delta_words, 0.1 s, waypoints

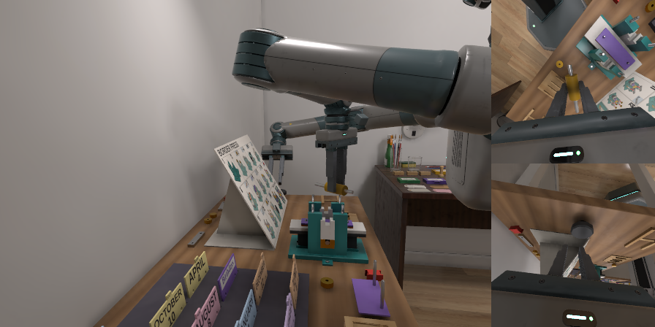R 107 289 1208, -15 71 -69, 98 0 -21, 28. L 253 231 875, 0 100 1, -80 1 -60, 29. Camera 363, -1 17 98, 100 3 0

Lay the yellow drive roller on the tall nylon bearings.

R away 1 L left 37 up 40 near 80 cw 30 close 29
